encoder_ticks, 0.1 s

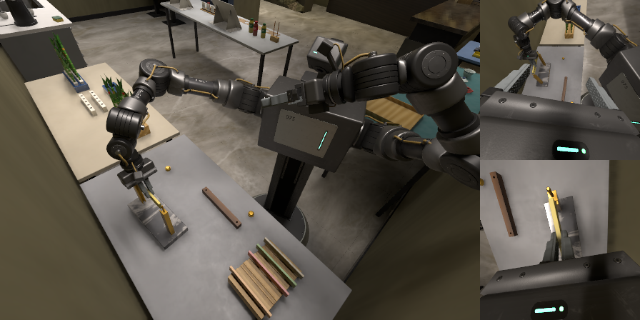R joints 122 53 -126 85 -68 31 -129, 559 -429 239, 9 28 -95, 95 -30 0, 7. L joints 125 19 -61 98 -56 37 -89, 362 -69 630, -10 -82 -57, -88 34 -33, 110. Torso joints 745. Base. Camera 857 29 944, -63 -25 -74, -42 91 6
3440,2650,612,3020,1276,2401,585,7,3474,2270,1356,3160,1409,2473,1033,110,745,0,0,2048

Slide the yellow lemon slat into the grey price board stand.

3437,2652,613,3023,1278,2398,586,0,3474,2270,1356,3160,1409,2473,1033,110,745,0,0,2048
